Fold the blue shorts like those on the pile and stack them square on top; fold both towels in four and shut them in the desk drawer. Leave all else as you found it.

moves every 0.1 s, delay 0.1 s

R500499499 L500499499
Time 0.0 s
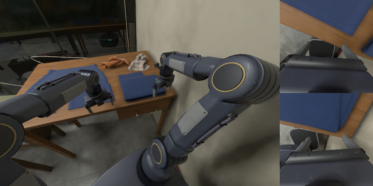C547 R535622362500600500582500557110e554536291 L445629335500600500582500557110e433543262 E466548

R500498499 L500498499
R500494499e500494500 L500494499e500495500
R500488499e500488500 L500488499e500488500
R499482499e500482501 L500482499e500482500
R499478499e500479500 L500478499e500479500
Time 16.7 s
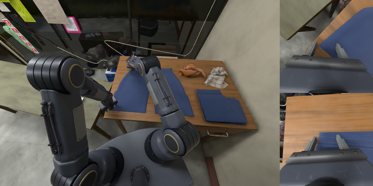C557 R486679437501582557600500499068e511587343 L446680331490598514581499559066e450549294 E483557

R500506500 L500506499
R500507500 L500507499
hold
hold
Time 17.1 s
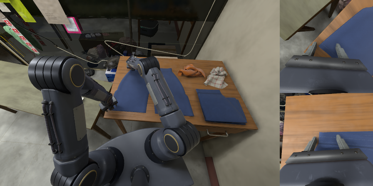C557 R485679438501582558600499499068e511589344 L446681332491598516581498559066e449550296 E483557

R500506499500501500500
R500505499 L500505498500500500500
R500503499499501500500 L500503498
R500502499499501500496 L500503499500500500500
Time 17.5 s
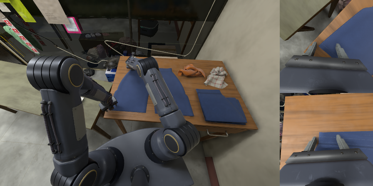C557 R485679438503581558600498498069e509589344 L446680332492598516581497559066e448549295 E483557

L500502499
hold
R501501499
R501501499499500500495 L500502499500500500493
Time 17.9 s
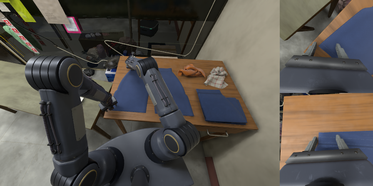C557 R486679438505582558600497497065e509589343 L446680331492598516581497559066e448549295 E483557

L501502500
R501502499500500501490 L502502500500500499486
R503501499500500501490 L503502501
R504502498500500501490 L504502502501501500480
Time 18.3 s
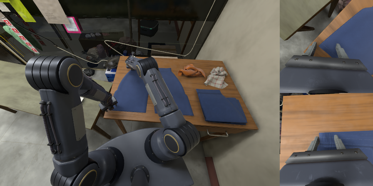C557 R486679438505582557600496497051e509590343 L446680331493599516581497559063e448549295 E483557

R505502499500500501490 L505502502
R506502499500500500490 L504502500500500500490
R507502499 L504502501
R506502498499500500490 L503502500499500501490
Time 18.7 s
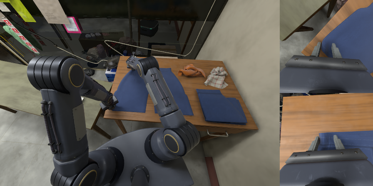C557 R487679438504582558600497497043e510589343 L448680333493598517581496558034e449549295 E483557

R506502498499500500490 L504502501
R506502498500500500490 L504502501499500500490
R506502499500500500490 L504503501500500500500
R506502499500500500490 L503503500500500501493
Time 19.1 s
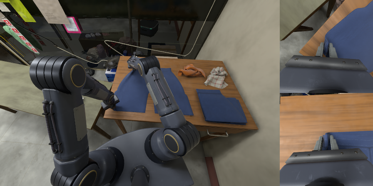C557 R489679438504582558600497497023e511588343 L449680334493598516581496559015e450550295 E483557

R506502499500500500490 L504503501
R505502499499500500493 L502503500499500500500
R505502499499501500494 L503503500499500500495
R504503499 L503503500
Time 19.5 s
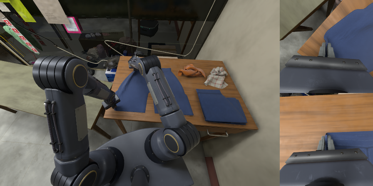C557 R491679438504582558600497497009e512587344 L451680335493598517581496559006e451550296 E483557

R503502499500500500500
hold
R503503499
hold
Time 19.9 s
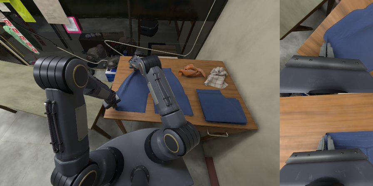C557 R492679438504582558600497497009e512587344 L451680335493598516581496559003e451550296 E483557

L501503499
hold
hold
L501503499
R503503499
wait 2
R503501499 L502499499
R504498498 L503495499500501501500
R504495498500500501500 L505489499499502501500
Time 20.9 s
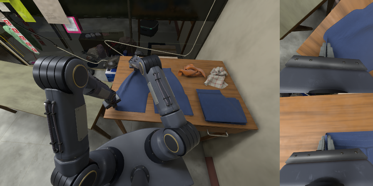C557 R492679438504582558600497497009e513586343 L452680335493598516581497559003e452550295 E483557

R503491497500499502500 L506483499499502501500
R502488498 L507480499499503501500
R502488498500499501500 L507480499499503502500
R503489498500499502500 L509480499499504502500
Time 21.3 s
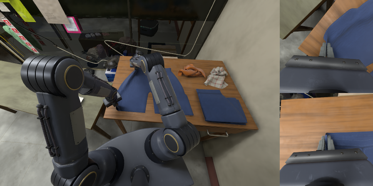C557 R493675437502582557600499498009e515583343 L454673335491598515583499556003e451546291 E483557

R504490498500499502500 L512481498499505502500
R504490498500499501500 L516480498499506503500
R504489498500499501500 L519479498500507503500
R506489498499499502500 L523477498500509503500
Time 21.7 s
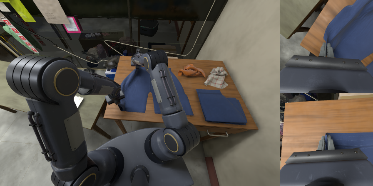C557 R495671437499582557600501500009e518579342 L460664335489598515587503549003e453542285 E483557

R507489498 L525477498500510503500e504493487
R507489498499499501500 L526477497501510504500e505494488
R506489498500499502500 L526477497501510504500e507494488
R506489498500500502500 L527478497501510503500
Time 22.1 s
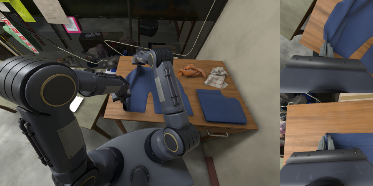C557 R498667436496583556600504501009e523575342 L471654334486597517593507536003e455538278 E483557

R506490498499500501500 L526480497501509503500
R506490498499500501500 L524481498502509503500
R506491498499499501500 L522483498501509503500
R504493498 L519485498501508502500
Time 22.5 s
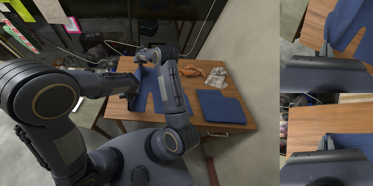C557 R500663436494583555600506501009e527572341 L482646334484596521597511523003e458536273 E483557

R504494499500500501500 L515488498501506502500
R502496498 L511491498501504501500
R501497498 L508494498501503501500
R500498499
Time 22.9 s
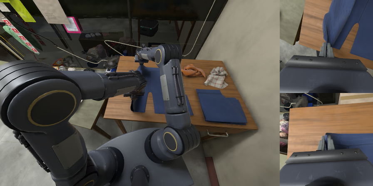C557 R502661435493584555600507502009e530570341 L488641333483596524598513515003e460536271 E483557

hold
hold
hold
hold
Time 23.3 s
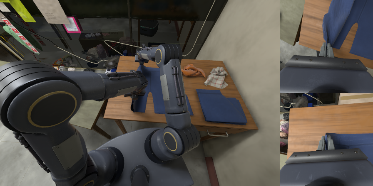C557 R502661435493583555600507502009e530570341 L488641333483596524598514514003e461535271 E483557

hold
L499499498
hold
hold
hold
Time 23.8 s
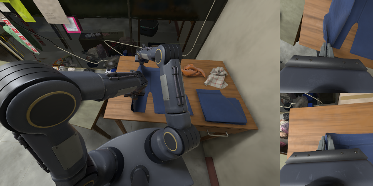C557 R502661436493583555600507502009e530570341 L488641333483596524598514514003e461535271 E483557

hold
B499497501
B495488502
B490476503
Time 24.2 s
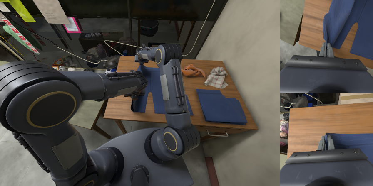C557 R502661435493583555600507502009e530570341 L488641333483596524598513514003e461535270 E483557

B486464504
B482454505
B479447507
B477444507
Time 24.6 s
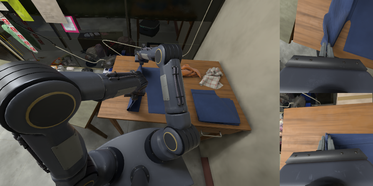C557 R502661435494583555600507502009e531570341 L489641333483596524598513514003e461535270 E483557

B477443507
B478445507
B480449507
B483458505
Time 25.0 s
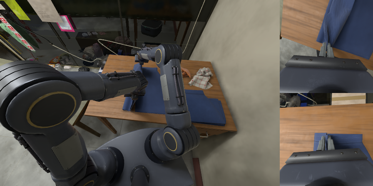C557 R502661436493583555600507502008e530570341 L488641333483596524598514514003e460535271 E483557

B487468504
B492479502
hold
hold
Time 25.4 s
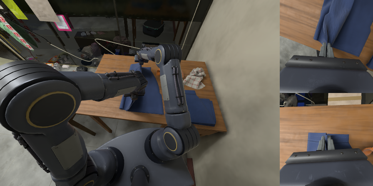C557 R501661436493583555600507502008e529570341 L487641333483596524598514515003e459535271 E483557

hold
hold
hold
hold
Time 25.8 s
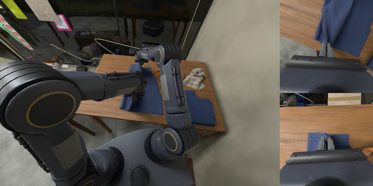C557 R502661436493583555600507502008e530570341 L488641333483596524598513514003e461535271 E483557

hold
hold
hold
hold
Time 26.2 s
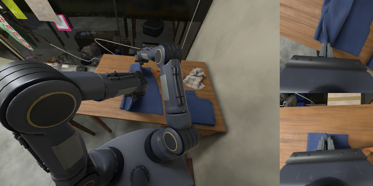C557 R502661435493583555600507502008e530570341 L488641333483596524598514514003e461535271 E483557

hold
hold
hold
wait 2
R500499499 L502500498500501500500
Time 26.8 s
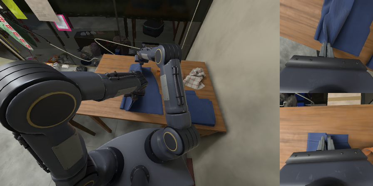C557 R502661436493583555600507502008e530570341 L488641333483596524598514514003e461535271 E483557

R501500499 L505501498501503500500
R502501499500500501500 L510503498501506499500
R503502498500500502500 L514505497501508499500
R504502499500499502500 L517507496502509498500
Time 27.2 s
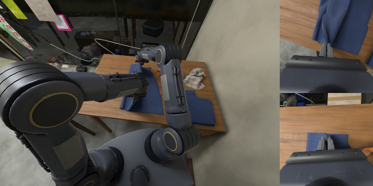C557 R502661435492583555600508502008e530571341 L491642333485595526599513509003e461536271 E483557

R504502499500499502500 L520508496502511498500
R505503499500499503500 L523509496502513498500
R504504499500499503500 L525510496502513497500
R506504499500500503500 L525510496502513497500
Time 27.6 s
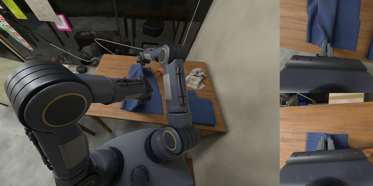C557 R505663435488583554599512503008e534571342 L501646332493595531599510492003e465537272 E483557

R504504498500499503500 L525511495502514497500
R505504498500499503500 L524511496502514497500
R504504499500499503500 L523511496501514498500
R505505499500499503500 L521511496501513498500
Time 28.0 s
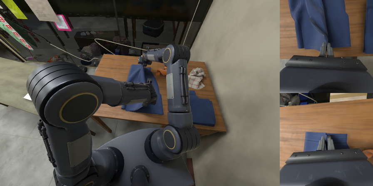C557 R507665435484583554599516504008e539572343 L512651330503594533596507472003e469539274 E483557

R504505499 L518511496501511498500
R503504498500500502500 L516511496500510498500
R503504498500500503500 L514512497500510498500
R504504499500499503500 L514513497500510498500
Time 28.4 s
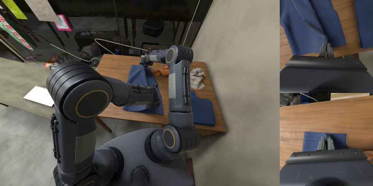C557 R508668435481582553598520505008e543574344 L519656329511594533590505457003e472542277 E483557

R503505499500499502500 L515515496500510498500
R503505499500499502500 L515516497501510498500
R503505499500499503500 L514516497501510498500
R504504499 L513516496500510498500
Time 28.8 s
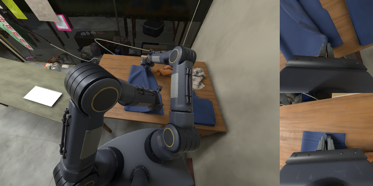C557 R510671435477582553597524506008e547576345 L526663328518593531583503444003e476546282 E483557

R503505499500500502500 L513516497500509498500
R502505499500499503500 L512515497500508498500
R503504499 L511513497500508499500
R502503498500500502500 L509511497500507499500
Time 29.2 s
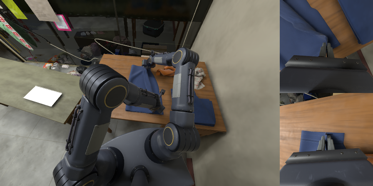C557 R512673435473581553596528507008e552579346 L532671327524593528575501433003e479551286 E483557

R501503498 L507509498500506499500
L504507498
R500500499 L503504498500502500500
R500499499500499501500 L501501498500502500500
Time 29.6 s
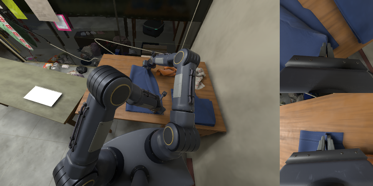C557 R512675435472580552596529507008e554581346 L534674327526593527570501428003e481555289 E483557

L500500498
R500499499500500500500
hold
hold
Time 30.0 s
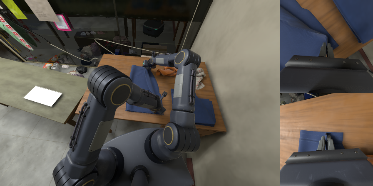C557 R512675435471580552595530507008e555581346 L535675327527593526569501427003e481555290 E483557

hold
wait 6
R500499499500501498500 L500500499499500499510
R500500499499502496513 L500500498499500499516
R500500499499504494500 L499501498
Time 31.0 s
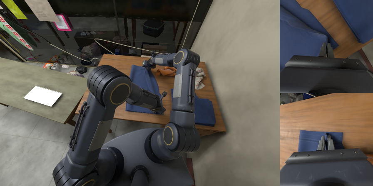C557 R512675435473581552596528506008e554581346 L535675327527593525569499428003e480555290 E483557

R501500499499505492522 L500501498499501500525
R501499499499505492500 L500501498498501500500
R502499499500504493500 L500500498497501499500
R504499498500504494500 L502500497497501499500
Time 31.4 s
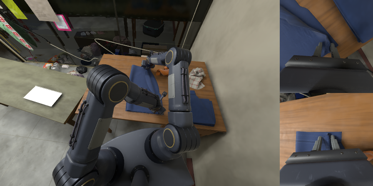C557 R513675435485584552598518500030e543578346 L535676326528593523568498427028e479556292 E483557

R505499498500503495503 L503500496497501499504
R507499498499502496500 L505500494496501499500
R509499497499502496500 L506499492495502499500
R511499498500502496500 L508499491494502500500
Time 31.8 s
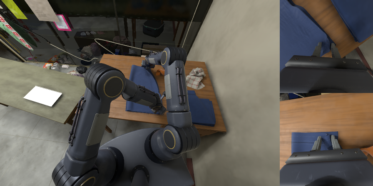C557 R516675435493585552599511495033e537576345 L537676325530594517567492426032e475558296 E483557

R512498497500502497500 L509499491494502499500
R513499497499502497500 L509499490494501499500
R514499497499502497503 L509498490494501499503
R513499497499502498500 L508498491495501499500
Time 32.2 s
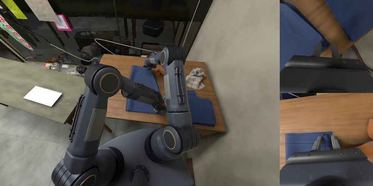C557 R521675434499586551600506493033e536575344 L541676321531595508565485426032e472562301 E483557

R513499497499501498500 L506498493496501499504
R512499497 L504498494497501500500
R510498497 L503498496498501500500
R507495497499500500500 L500496499499500500500
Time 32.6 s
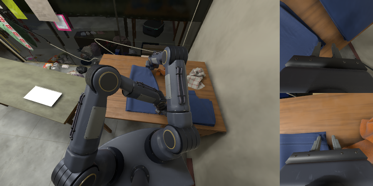C557 R527675433501586550600503491036e538575344 L544675319531595502564481426036e470565304 E483557

R506493495 L497493501500498500500
R507488494499500501500 L494488503501497501500
R507484492498499502503 L492485505502497501503
R506481491498499503500 L491482507502497502500
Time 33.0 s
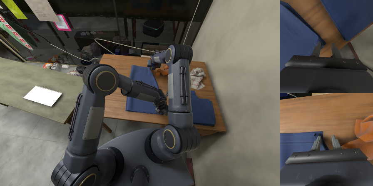C557 R530672431500587549600504491036e541572343 L542671320530595503566481427036e469563303 E483557

R505481491498499503500 L490481507502496502500
R504481492498499502500 L491482506502496502500
R503482492498499502500 L492484506502497502500
R502487494498499502500 L494488504501498501500
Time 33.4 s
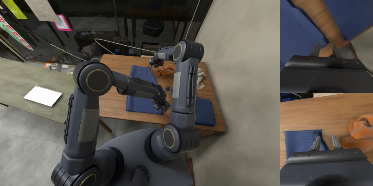C557 R533664428496589546599508493039e548566339 L538664323527596507570485430039e466557299 E483557

R502491496 L496492502501498501500
L497496501
R500498498
hold
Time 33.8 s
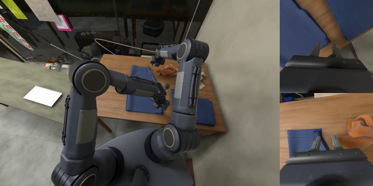C557 R533661427495589545599509493039e551564337 L537661325526596509572487432039e465555298 E483557

hold
R500497498500501500500 L497499500500501500500
R501495497499503500503 L492498502500502500504
R502493496499506500500 L485497505500504501500
R503491496499508500505 L480497508500506502508e480504509
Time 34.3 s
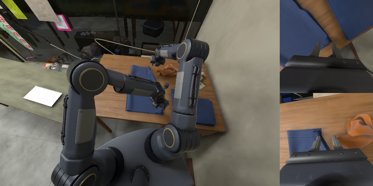C557 R534660426496590544599509490039e551563337 L535661325526596508571487430039e463555298 E483557

R503492494498509499500 L475496511500507503500
R503494493498509499500 L472496514500508503512
R502496493498509500500 L469495516500510503500
R501498492498510500504 L467495517500511503504
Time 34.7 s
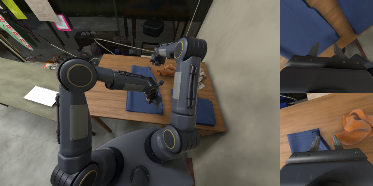C557 R536658424502591542597508477044e547561335 L524659331523597505563490423051e454556301 E483557

R500499490497511500500 L467496517500511503500
R499499487497512500503 L467497517501511504503
R500499485497514500500 L469497518501511504500
R500500483496515501500 L471497518501511504503
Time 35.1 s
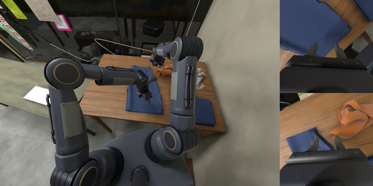C557 R536657420509592537591507460051e542559334 L510658339518598502549493413058e443558303 E483557

R500501481496515501500 L474498518500510503500
R499500479496516502505 L477499518500510503503
R498500478495517502500 L479500520501511503500
R499500477495517502503 L480501522501512504503
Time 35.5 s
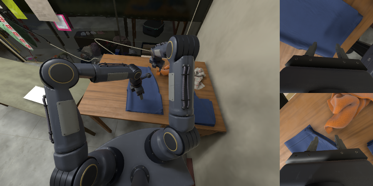C557 R536658412514595528579506439056e538557332 L499657347514599500535495406064e436562305 E483557

R499501476495517503500 L479502525501513504500
R499501475496518504500 L479503527501514504500
R498501474496518504500 L480503528501514504500
R498501474496518504505 L481503528501513504505
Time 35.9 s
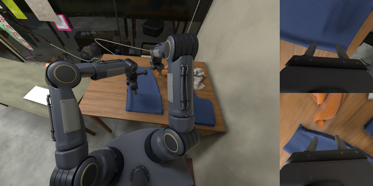C557 R536659402516597518560505420059e535554330 L490659359508600499516497401067e434567309 E483557

R498501474496518504500 L483503526501512504500
R498501474496517504500e503494494 L484503524501512504500
R498500475497516504500 L486503520502510503500
R499501475497516504505 L489502517502508502500
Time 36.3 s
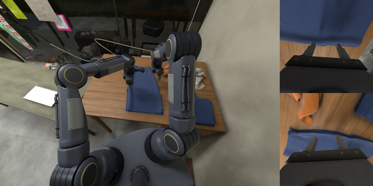C557 R535660391513599508537503407064e535551327 L483660370502600499497499400072e436574313 E483557

R498501476498516505500 L492501512501506501500
R498501477498516505500 L495501508501504501503
R498500478498514504500 L498500503501502501500
R498500480499512504503
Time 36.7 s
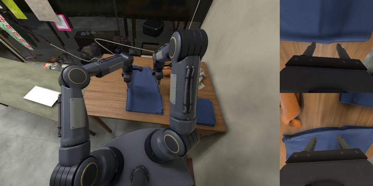C557 R534660381508600502513501401069e537548323 L480661375500600500489500401072e436578315 E483557

R498500482499511504500
R499500484499510503500
R499501486500509502500
R499500488500507502500
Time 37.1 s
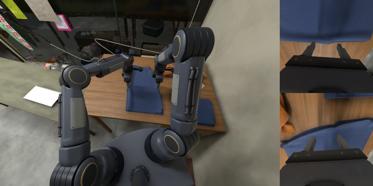C557 R534661374503600500497501400072e538545320 L480661375500600500489500401075e437578315 E483557

R499500490500505502500
R499499493500504502500
R499499496
L499499499
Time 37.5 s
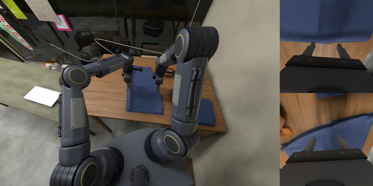C557 R534661371500600500489500401072e539544318 L480661375500600500489500401075e437578315 E483557

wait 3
R499499499
R498499499 L498499499 B500500499
R496499500 L496499499 B500500497
R495499500500499500500 L495499499500499500500 B499500496
R494499501 L494499498 B499499494
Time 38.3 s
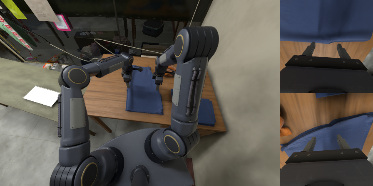C557 R533661371500600500489500401072e539544318 L479661375500600500489500401075e436577315 E483557

R493499501500499500500 L493499498500498500500 B499499493
R491499502500498500500 L491499499 B499499492
R489500502 L489499499500498500500e490502499 B499500491
R488499502500498500500 L488499498500498500500 B499499489
